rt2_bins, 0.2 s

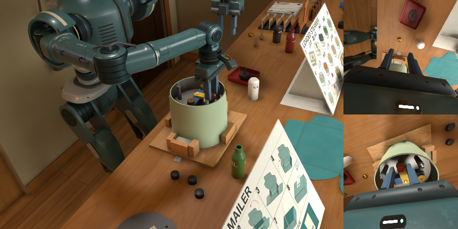R 496 -33 171, 0 0 -100, -9 -100 0, 32. L 427 267 255, 0 1 -100, 100 -1 0, 38. Base. Camera 883 -836 761, -45 66 -60, 86 50 -10

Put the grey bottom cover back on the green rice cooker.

0 129 123 149 128 128 127 181 128 128 128 128 128 128 166 128 128 128
